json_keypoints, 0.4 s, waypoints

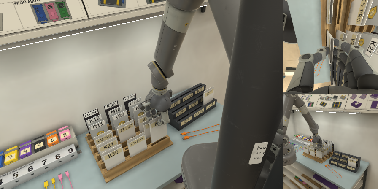R 447 218 181, 15 8 -99, 87 47 17, 1, tips 0 -14 175, 30 10 178, 0 11 178, -30 11 178. Camera -204 263 735, 85 2 -53, -5 -99 -11
{"arm": {"points": [429.2, 208.0, 299.3, 437.5, 212.7, 179.2, 455.8, 222.7, 182.7], "thumb": [0.0, -13.9, 175.1], "index": [30.3, 10.3, 177.7], "middle": [0.0, 10.6, 177.9], "ring": [-30.3, 11.0, 177.7]}}

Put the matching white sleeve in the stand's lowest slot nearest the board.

{"arm": {"points": [474.1, 153.0, 328.6, 481.9, 158.1, 208.6, 499.1, 167.9, 211.8], "thumb": [0.0, 6.7, 164.5], "index": [30.3, -0.4, 173.6], "middle": [0.0, -1.2, 173.0], "ring": [-30.3, 0.3, 173.6]}}
